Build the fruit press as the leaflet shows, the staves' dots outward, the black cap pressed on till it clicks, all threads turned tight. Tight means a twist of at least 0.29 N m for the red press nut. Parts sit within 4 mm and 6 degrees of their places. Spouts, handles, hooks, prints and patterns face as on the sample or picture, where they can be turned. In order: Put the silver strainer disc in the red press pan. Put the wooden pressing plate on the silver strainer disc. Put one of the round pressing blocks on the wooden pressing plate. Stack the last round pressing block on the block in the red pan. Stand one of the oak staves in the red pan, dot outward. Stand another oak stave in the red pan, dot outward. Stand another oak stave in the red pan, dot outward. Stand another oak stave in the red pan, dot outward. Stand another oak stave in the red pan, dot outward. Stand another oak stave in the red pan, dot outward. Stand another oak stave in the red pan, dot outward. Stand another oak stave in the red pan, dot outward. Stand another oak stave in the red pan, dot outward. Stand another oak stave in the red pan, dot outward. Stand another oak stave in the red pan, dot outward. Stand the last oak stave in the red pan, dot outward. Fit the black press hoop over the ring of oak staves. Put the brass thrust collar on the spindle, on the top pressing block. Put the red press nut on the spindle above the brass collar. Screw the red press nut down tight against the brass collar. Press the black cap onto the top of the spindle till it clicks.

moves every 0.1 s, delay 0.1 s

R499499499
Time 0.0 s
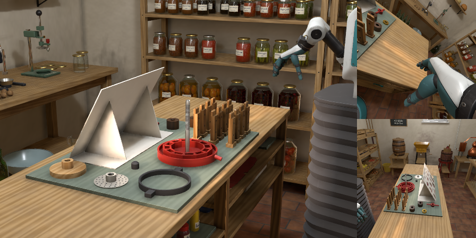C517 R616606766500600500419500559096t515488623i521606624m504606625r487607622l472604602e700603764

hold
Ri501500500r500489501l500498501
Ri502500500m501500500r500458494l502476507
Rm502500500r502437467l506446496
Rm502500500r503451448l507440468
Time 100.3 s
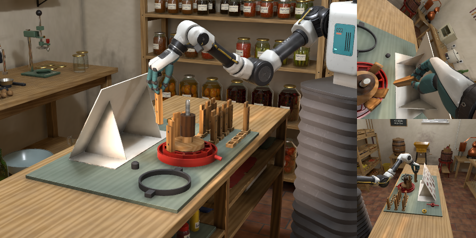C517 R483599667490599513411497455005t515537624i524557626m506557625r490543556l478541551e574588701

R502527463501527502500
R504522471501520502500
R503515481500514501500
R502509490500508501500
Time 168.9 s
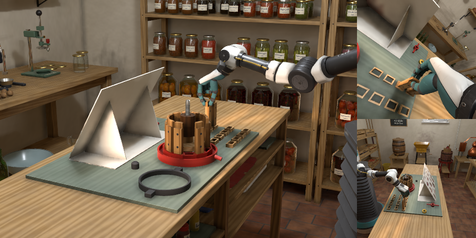C517 R529624722500600500410500543008t515535624i524557626m507557626r490540566l479539559e608582656

Rt501504499i499498499m499498499
Rt501510497i498498498m499498498r500500497l500501498
Rt501511497l501501497
Rt501511497i499495498m500496498r500500497
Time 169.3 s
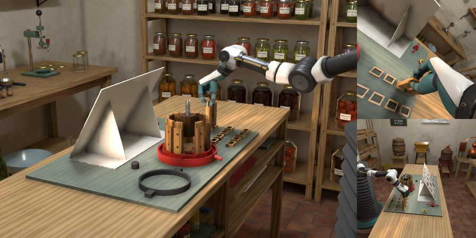C517 R529624722500600500410500543006t515535624i524555626m506556626r490540565l478539559e608582656

Rt501509497m500495498r500500497l501501498
R501495498r500500497l500500498
R501492498r500500497l500500498
R502485497
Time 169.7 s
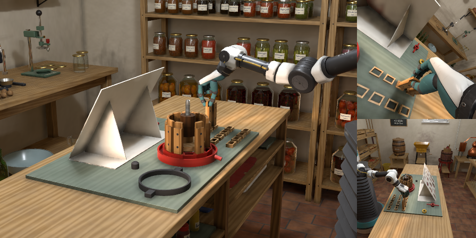C517 R529624722500600500410500543005t515536624i524556626m507556626r490541561l479540555e608582656

R503479495500501500500r500501497l500501498
R504475486500504500500
R505475476500508500500
R508479462500511501500r500501498l500501498
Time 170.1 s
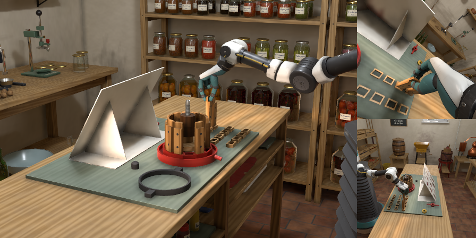C517 R529618720500600500411500545005t515536624i524556626m507556626r490541558l479541553e610583657

R510483453500513500500
R511488445500514500500
R510490440499514500500
R511493438499514500500
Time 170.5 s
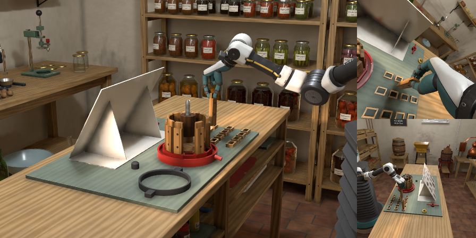C517 R533611704499600501420499560005t515536624i524556626m507556626r490542556l478542551e619594655

R511494438499514500500
R510495438500513500500
R509495437500513499500
R507496437499513499500
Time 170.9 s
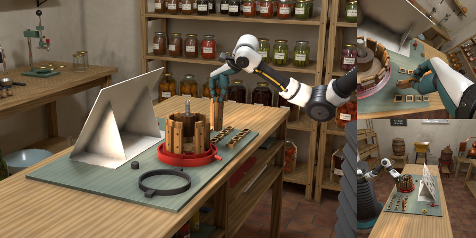C517 R537609679498600501433498574005t515536624i524556626m507556626r490542556l478542551e619605644

R504496437499514499500
R498497438500515499500
R492497438500515499500
R483499440500516499500
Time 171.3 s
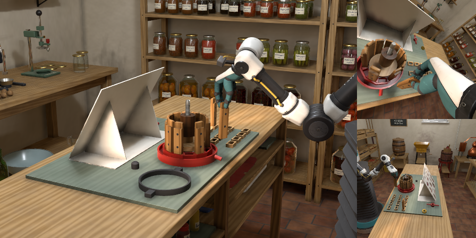C517 R539608656499600501448499586005t515536624i524556626m507556626r490542556l478542551e609613617

R475499445500516499500
R465500455500518500500
R457502467500518500500
R455504481500517500500
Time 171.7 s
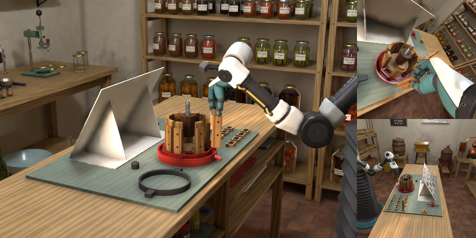C517 R530609634499600501469499595005t515536624i524556626m507556626r490542556l478542551e598608592

R458504491500514500500
R469503498500511500500
R481501501500507501500
R492500501
